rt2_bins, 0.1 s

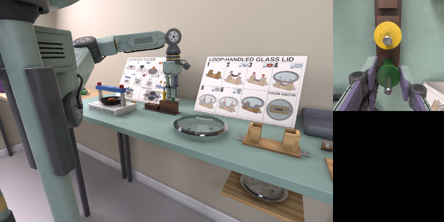R 700 -164 104, 0 0 -100, 97 -25 0, 27. Base. Camera -67 -413 274, 89 33 -31, 34 -94 -2

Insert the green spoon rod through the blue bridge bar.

0 128 128 131 128 128 128 215 128 128 128
